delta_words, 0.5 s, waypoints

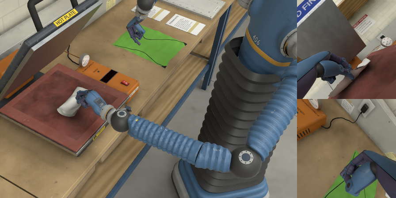R 78 1183 1708, 35 91 -21, -79 41 46, 0, tips 22 47 90, 15 42 142, 7 34 80, -9 31 71. L -158 1160 1205, -62 64 46, 51 77 -38, 0, tips 14 -35 143, 25 -48 143, 6 -47 143, -9 -36 58. Camera 2157, 7 68 73, 99 -11 0

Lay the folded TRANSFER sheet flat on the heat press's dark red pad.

R right 0 tipaway 0t500501500i499500500m500500500r500500500 L right 2 up 1 near 1 tipaway 0 open 4t500508501i499490499m500489499r500503507
